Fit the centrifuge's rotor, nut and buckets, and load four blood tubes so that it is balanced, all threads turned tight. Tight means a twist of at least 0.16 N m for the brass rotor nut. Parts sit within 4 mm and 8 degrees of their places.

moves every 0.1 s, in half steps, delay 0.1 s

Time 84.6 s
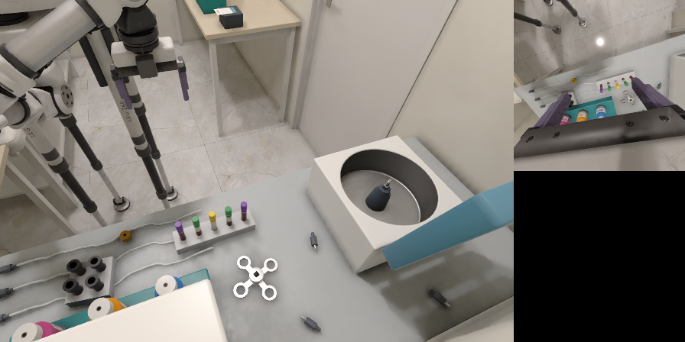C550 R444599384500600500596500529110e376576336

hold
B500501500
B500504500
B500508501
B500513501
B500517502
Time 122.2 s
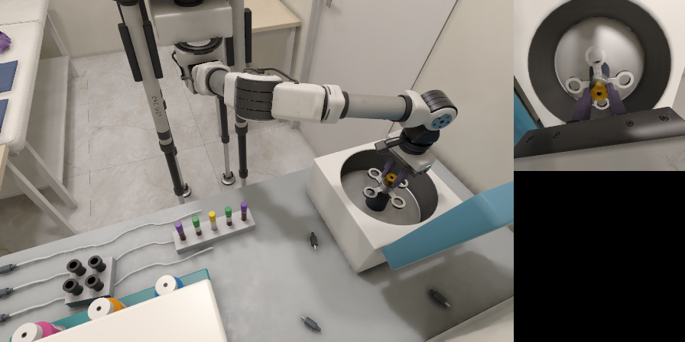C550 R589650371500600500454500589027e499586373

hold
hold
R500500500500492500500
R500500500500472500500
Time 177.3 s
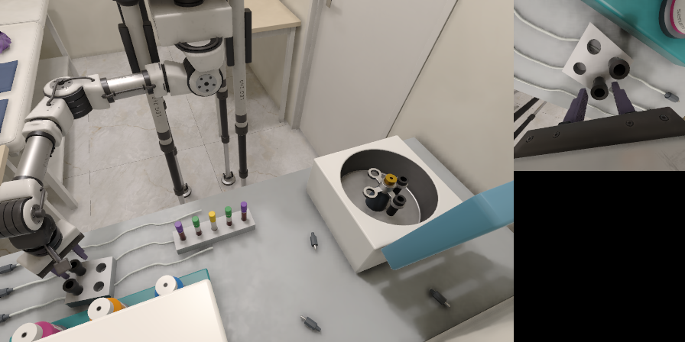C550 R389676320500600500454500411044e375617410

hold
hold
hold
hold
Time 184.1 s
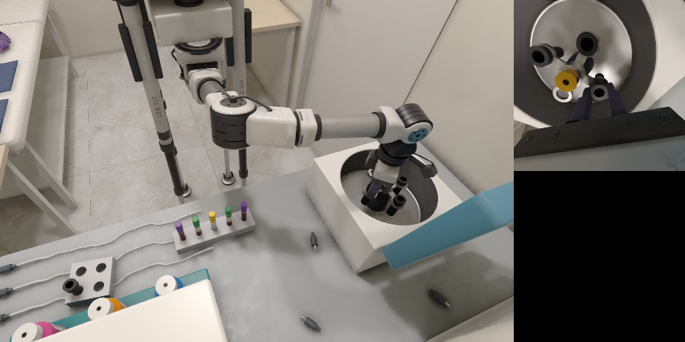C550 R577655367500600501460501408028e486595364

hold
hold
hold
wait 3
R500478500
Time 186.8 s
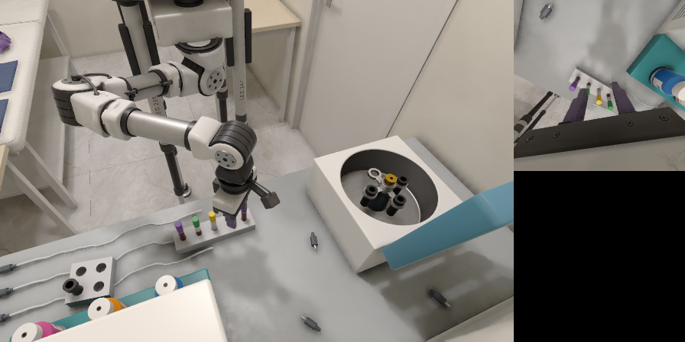C550 R482645337500600501460501408044e401595380

R393500467
R391500465
R391500465
R391500467
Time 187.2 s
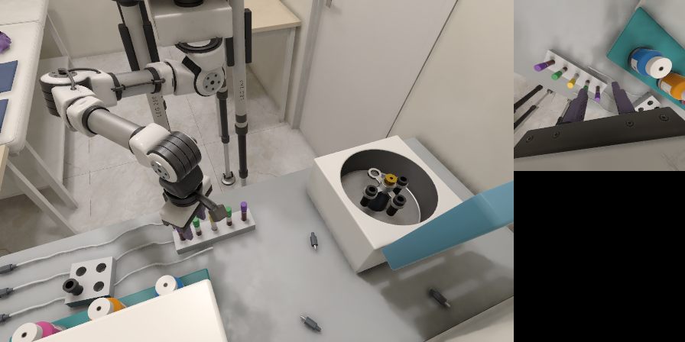C550 R459645330500600501461501408044e391598390

R391500467498500500500
R389500467
R391500467
R391500467
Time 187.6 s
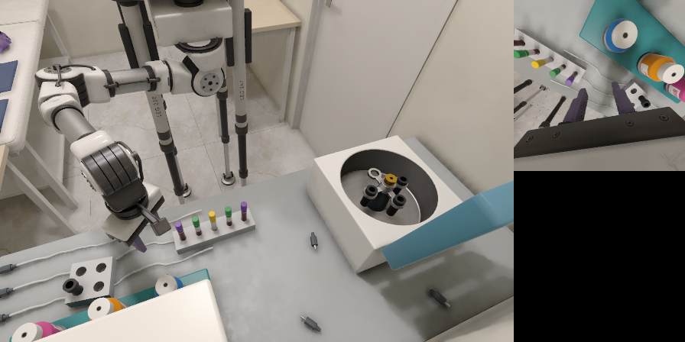C550 R438645323500600500461500408044e386600396

R391502467
R391508467
R393516467
R397532467
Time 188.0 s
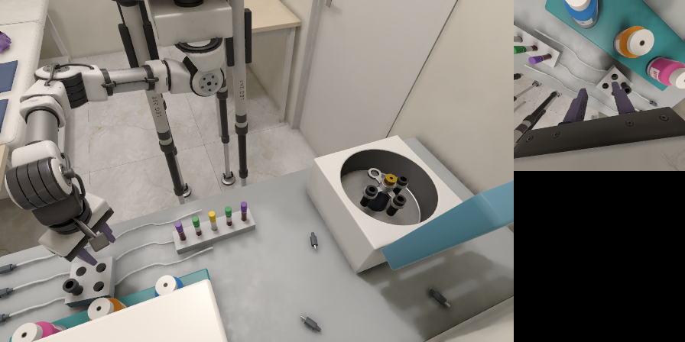C550 R415645316500600500461500408044e383601399

R405548468
R425568476
R446582483
R470574489
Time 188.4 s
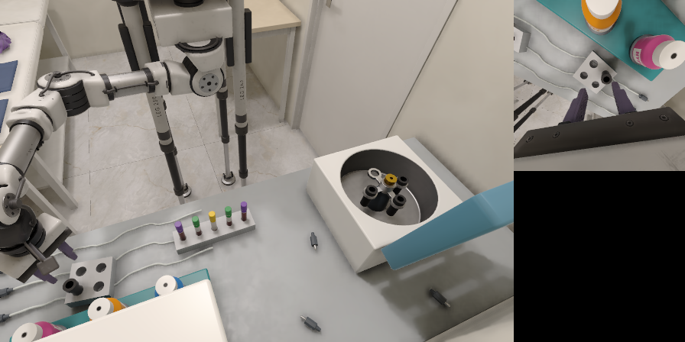C550 R394657309500600500461500408044e382609398

R490554494
R498530498
hold
hold
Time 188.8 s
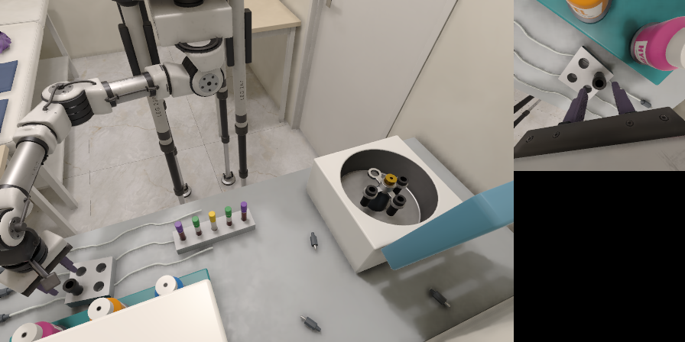C550 R391667308500600500461500408044e382613398

hold
R502520500
R500538500500498500500
R500544500
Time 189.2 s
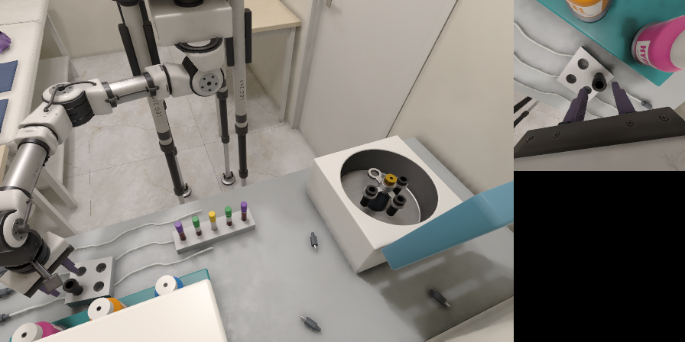C550 R391670308500600500461500408044e381614398

R500536500
R500520500
hold
hold
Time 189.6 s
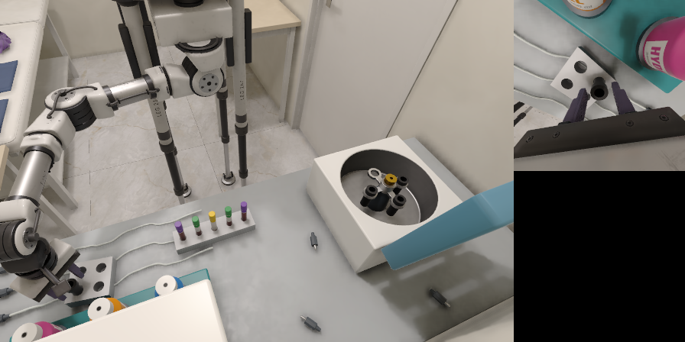C550 R391676308500600500462500408044e381617398

R500500500500500500474
hold
hold
hold
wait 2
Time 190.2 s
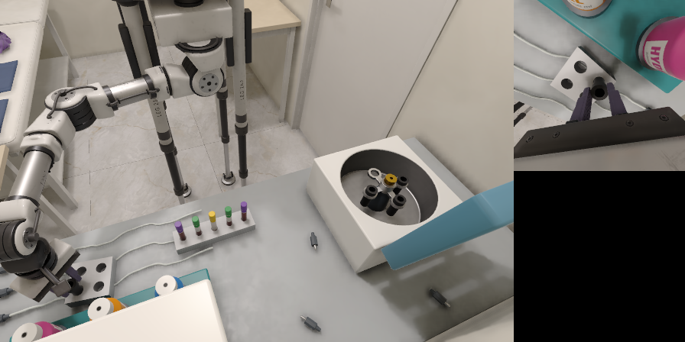C550 R391676308500600500462500408028e381617398

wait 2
R500474502
R502446502
R504416502
R510400504
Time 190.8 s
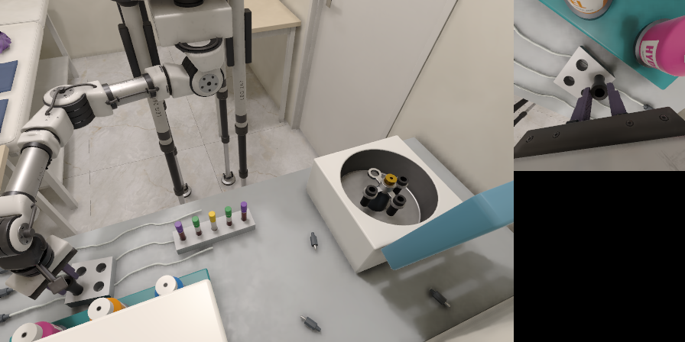C550 R391669309500600500462500408028e381612399

R522392507
R536396513
R557406521e506458504
R573418528
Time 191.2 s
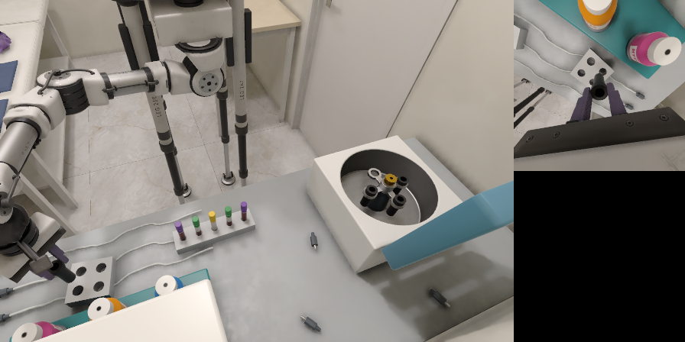C550 R396649310500600500462500408028e383603399

R585434534
R591448536
R599462537
R603472539
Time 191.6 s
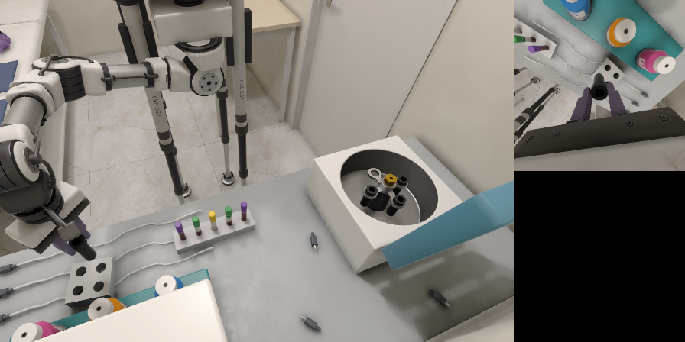C550 R413634317500600499462499408028e384596400

R605482541502502500500
R607488541
R609494539
R607498539500500498500
